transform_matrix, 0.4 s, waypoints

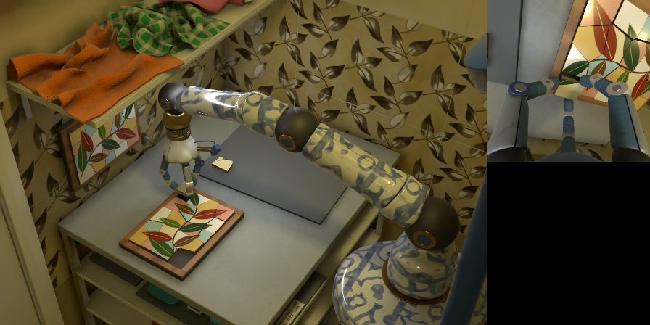R 664 52 50, -11 8 -99, 16 99 6, 38, tips 0 -25 146, 24 14 146, -24 13 146. Base. Camera -162 1028 1206, 42 -63 -65, -84 -55 -1
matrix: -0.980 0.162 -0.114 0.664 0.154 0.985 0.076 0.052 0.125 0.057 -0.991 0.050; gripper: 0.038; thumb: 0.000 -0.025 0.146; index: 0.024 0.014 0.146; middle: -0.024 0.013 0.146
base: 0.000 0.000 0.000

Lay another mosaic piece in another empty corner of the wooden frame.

matrix: -0.985 0.125 -0.119 0.664 0.118 0.990 0.072 0.051 0.126 0.057 -0.990 0.045; gripper: 0.022; thumb: 0.000 -0.020 0.145; index: 0.018 0.011 0.144; middle: -0.019 0.011 0.144
